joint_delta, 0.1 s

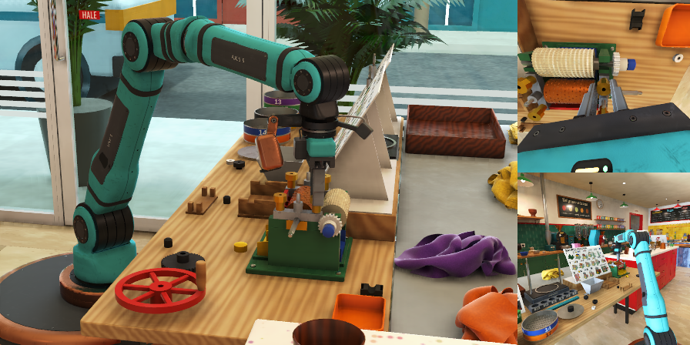R joints 41 23 72 0 85 127, 684 -548 938, 0 0 -100, 20 -98 0, 23. Base. Camera 762 -1933 1414, -13 95 -30, 99 14 1

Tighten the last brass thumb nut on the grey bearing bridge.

R499499501497497822477 B500500500
